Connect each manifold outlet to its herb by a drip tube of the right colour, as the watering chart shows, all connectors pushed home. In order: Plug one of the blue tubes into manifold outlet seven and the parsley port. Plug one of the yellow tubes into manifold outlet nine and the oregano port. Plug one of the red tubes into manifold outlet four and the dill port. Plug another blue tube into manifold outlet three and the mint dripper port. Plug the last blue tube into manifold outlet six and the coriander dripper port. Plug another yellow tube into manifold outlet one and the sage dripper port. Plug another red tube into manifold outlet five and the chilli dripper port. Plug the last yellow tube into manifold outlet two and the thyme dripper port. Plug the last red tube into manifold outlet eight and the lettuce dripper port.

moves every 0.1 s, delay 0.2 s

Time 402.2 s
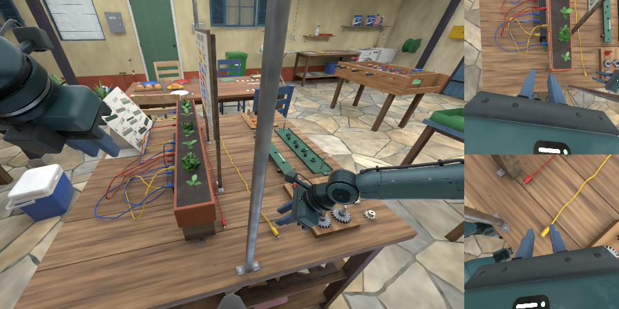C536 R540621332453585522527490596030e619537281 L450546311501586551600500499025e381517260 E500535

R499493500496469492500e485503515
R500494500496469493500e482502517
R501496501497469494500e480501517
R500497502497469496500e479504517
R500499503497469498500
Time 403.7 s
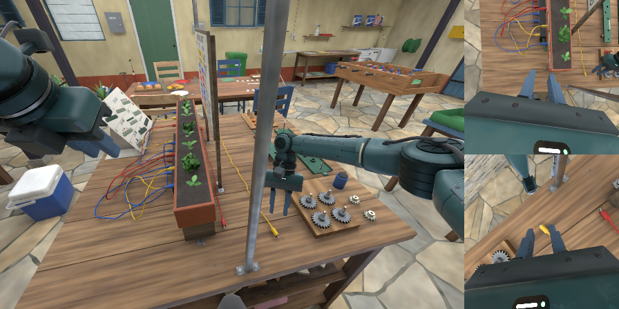C536 R540622335491587452402501519030e586549303 L450547311501586551600500499025e381517260 E500535

R501531501500495501500
R500529500
R500522500
R500514500
R500507501
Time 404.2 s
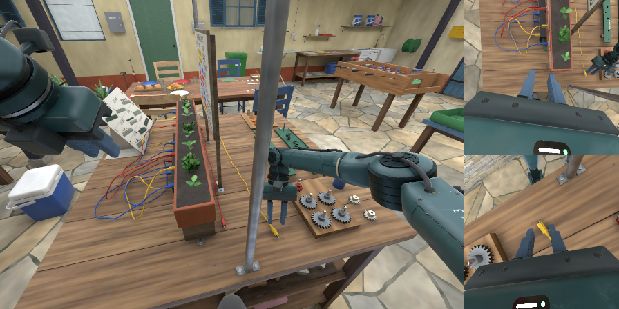C536 R540636336496587450400499506030e578557304 L450546311501586551600500499025e381517260 E500535

hold
hold
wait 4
R500505496499499499500
R499511494499498499500
R499513495
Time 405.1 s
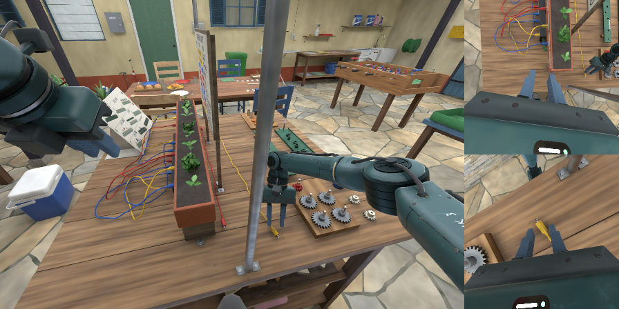C536 R540638336496587451400499506030e576560304 L450546311501586551600500499025e381517260 E500535

R500511498
R501509500
R500507500
hold
hold
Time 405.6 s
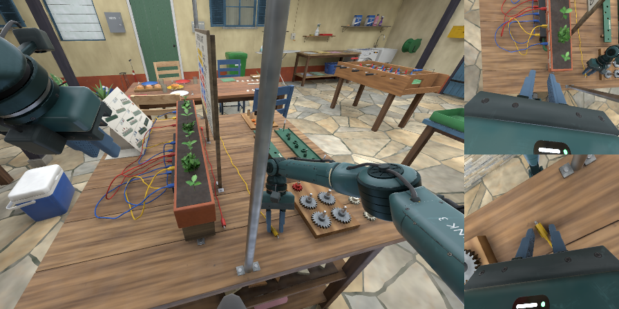C536 R540644334498586450400500504030e575563303 L450546311501586551600500499025e381517260 E500535

R500500500500500500470
hold
hold
hold
hold
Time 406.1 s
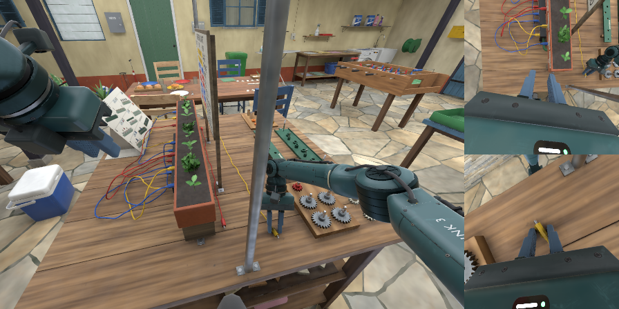C536 R540644334498586450400500504019e574564303 L450546311501586551600500499025e381517260 E500535

hold
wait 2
R500496501
R501490501
R501480502500501500500e507484502
R502472503500502500500
